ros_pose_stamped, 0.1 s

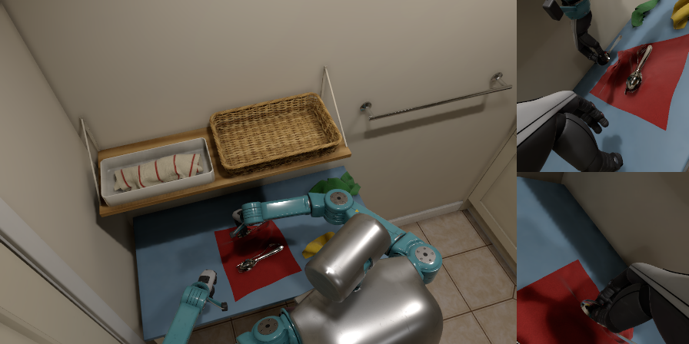R 551 137 84, -19 -1 -98, 98 5 -19, 0, tips 15 43 123, 20 56 124, 5 57 125. L 394 328 82, 0 0 -100, -89 46 0, 44, tips 15 -17 124, 21 -77 126, 4 -76 125. Base. Camera -146 358 1386, 56 -24 -79, -43 -90 -3
right_pose: {position: {x: 0.5514, y: 0.1368, z: 0.0844}, orientation: {x: -0.685, y: -0.723, z: 0.069, w: 0.065}}
right_gripper: {position: 0.0000}
right_thumb: {thumb_x: 0.0153, thumb_y: 0.0425, thumb_z: 0.1227}
right_index: {index_x: 0.0204, index_y: 0.0556, index_z: 0.1243}
right_middle: {middle_x: 0.0045, middle_y: 0.0569, middle_z: 0.1247}
left_pose: {position: {x: 0.3939, y: 0.3281, z: 0.0818}, orientation: {x: 0.520, y: -0.854, z: 0.001, w: 0.002}}
left_gripper: {position: 0.0438}
left_thumb: {thumb_x: 0.0147, thumb_y: -0.0174, thumb_z: 0.1240}
left_index: {index_x: 0.0209, index_y: -0.0765, index_z: 0.1256}
left_middle: {middle_x: 0.0038, middle_y: -0.0760, middle_z: 0.1251}
base: {forward: 0.0000, left: 0.0000, turn_left: 0.000}

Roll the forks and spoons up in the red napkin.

right_pose: {position: {x: 0.5276, y: 0.1473, z: 0.0835}, orientation: {x: -0.696, y: -0.708, z: 0.084, w: 0.084}}
right_thumb: {thumb_x: 0.0159, thumb_y: 0.0544, thumb_z: 0.1181}
right_index: {index_x: 0.0200, index_y: 0.0458, index_z: 0.1204}
right_middle: {middle_x: 0.0047, middle_y: 0.0521, middle_z: 0.1226}
left_pose: {position: {x: 0.3941, y: 0.3279, z: 0.0820}, orientation: {x: 0.520, y: -0.854, z: 0.001, w: 0.002}}
left_gripper: {position: 0.0436}
left_thumb: {thumb_x: 0.0149, thumb_y: -0.0172, thumb_z: 0.1240}
left_index: {index_x: 0.0209, index_y: -0.0762, index_z: 0.1256}
base: {forward: 0.0001, left: 0.0000, turn_left: 0.000}
